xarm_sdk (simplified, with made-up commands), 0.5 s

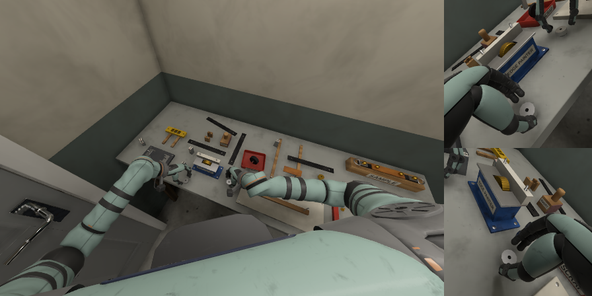R 325 -102 29, 0 26 -97, 100 0 0, 33, tips 13 16 105, 18 62 106, 4 61 105. L 371 89 30, -20 -16 -97, -62 78 0, 32, tips 13 -17 104, 18 -62 105, 3 -62 106. Base. Head -12 53. Camera 75 -15 644, 57 -12 -81, -20 -98 0
right.set_servo_cartesian([324.7, -101.7, 29.1, 179.8, -15.2, 90.3])
right.set_gripper_position(343)
right.move_thumb(12.5, 16.4, 104.7)
right.move_index(17.5, 61.9, 105.7)
right.move_middle(3.8, 61.3, 105.1)
left.set_servo_cartesian([370.6, 89.3, 30.2, -179.9, -15.0, -141.4])
left.set_gripper_position(340)
left.move_thumb(13.0, -16.9, 104.0)
left.move_index(17.5, -61.6, 105.0)
left.move_middle(3.5, -61.8, 105.8)
base.move(0.0, 0.0, 0.0)
head.move(-11.5, 53.2)

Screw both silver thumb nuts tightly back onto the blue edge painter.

right.set_servo_cartesian([325.4, -102.3, 15.5, 179.7, -15.2, 90.3])
right.set_gripper_position(347)
right.move_thumb(12.6, 16.5, 104.8)
right.move_index(17.5, 61.4, 105.6)
right.move_middle(3.9, 61.2, 105.8)
left.set_servo_cartesian([370.4, 89.6, 15.9, -179.9, -14.9, -141.3])
left.set_gripper_position(342)
left.move_thumb(13.2, -16.5, 104.1)
left.move_index(17.5, -61.5, 104.8)
left.move_middle(3.5, -62.0, 105.8)
base.move(-0.1, 0.0, 0.0)
